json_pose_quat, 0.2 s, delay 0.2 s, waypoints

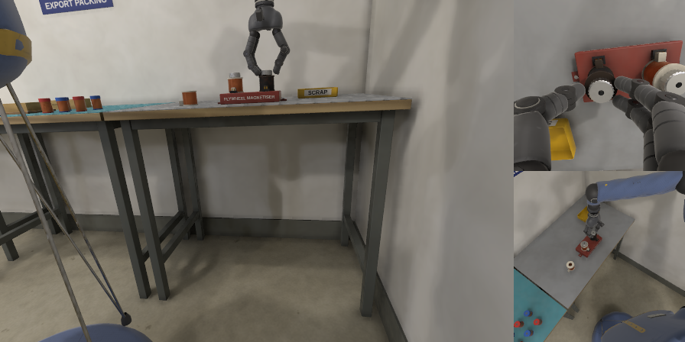R 794 -4 908, 1 0 -100, -43 90 0, 41, tips 0 -32 176, 15 31 178, -15 31 178. Base. Camera 107 -602 845, 68 66 -31, 69 -73 -5
{"arm": {"position": [0.794, -0.004, 0.908], "rotation": [0.003, -0.219, 0.976, 0.000], "gripper": 0.041, "thumb": [0.000, -0.032, 0.176], "index": [0.015, 0.031, 0.178], "middle": [-0.015, 0.031, 0.178]}, "base": [0.000, 0.000, 0.000]}

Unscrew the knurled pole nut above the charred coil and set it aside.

{"arm": {"position": [0.793, -0.004, 0.908], "rotation": [0.002, 0.173, 0.985, -0.001], "index": [0.015, 0.030, 0.178]}, "base": [0.000, 0.000, -0.001]}
